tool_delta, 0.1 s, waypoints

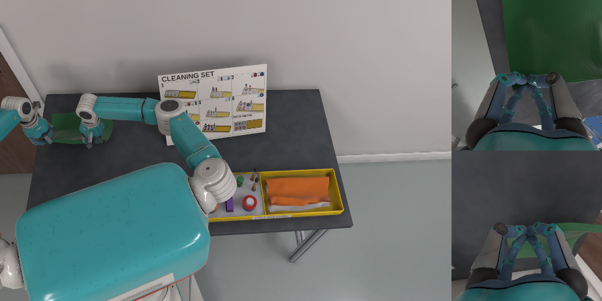R -404 1276 733, -14 99 -1, -76 -10 64, 3, tips 0 -9 119, 8 0 119, 0 7 119, -7 0 118. L -572 1273 723, 14 99 1, 64 -10 77, 3, tips 0 9 120, 8 0 120, 0 -8 119, -7 0 119. Base. Camera 2167, 7 87 48, 100 -8 0

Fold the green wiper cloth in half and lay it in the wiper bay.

R501505475496498501497t500514491i480500486m500480486r518500487 L500504466497499500497t500487491i477500483m500520485r520500485 B500500501
